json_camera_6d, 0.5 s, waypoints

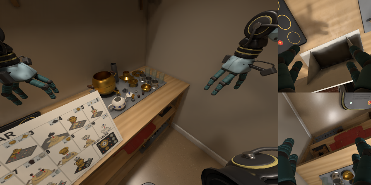R 365 -24 408, 0 77 64, -95 20 -24, 112, tips 19 -66 131, 19 66 131, -19 66 131, -19 -66 131. L -404 14 371, 0 77 64, 95 -20 24, 93, tips 19 55 131, 19 -55 131, -19 -55 131, -19 55 131. Base. Head -18 40. Camera 1330, 0 -76 -64
{"right": {"position": [0.365, -0.024, 0.408], "rotation": [0.311, 0.611, -0.728, -0.950, 0.200, -0.239], "gripper": 0.112, "thumb": [0.019, -0.066, 0.131], "index": [0.019, 0.066, 0.131], "middle": [-0.019, 0.066, 0.131], "ring": [-0.019, -0.066, 0.131]}, "left": {"position": [-0.404, 0.014, 0.371], "rotation": [-0.312, -0.610, 0.728, 0.950, -0.201, 0.239], "gripper": 0.093, "thumb": [0.019, 0.055, 0.131], "index": [0.019, -0.055, 0.131], "middle": [-0.019, -0.055, 0.131], "ring": [-0.019, 0.055, 0.131]}, "base": [0.000, 0.000, 0.000], "head": [-0.318, 0.698]}

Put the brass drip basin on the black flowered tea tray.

{"right": {"position": [0.363, -0.025, 0.409], "rotation": [0.311, 0.611, -0.728, -0.950, 0.202, -0.236], "gripper": 0.112, "thumb": [0.019, -0.066, 0.131], "index": [0.019, 0.066, 0.131], "middle": [-0.019, 0.066, 0.131], "ring": [-0.019, -0.066, 0.131]}, "left": {"position": [-0.406, 0.014, 0.372], "rotation": [-0.313, -0.611, 0.728, 0.950, -0.204, 0.237], "gripper": 0.093, "thumb": [0.019, 0.055, 0.132], "index": [0.019, -0.055, 0.131], "middle": [-0.019, -0.055, 0.131], "ring": [-0.019, 0.055, 0.131]}, "base": [0.033, -0.049, -0.154], "head": [-0.317, 0.698]}
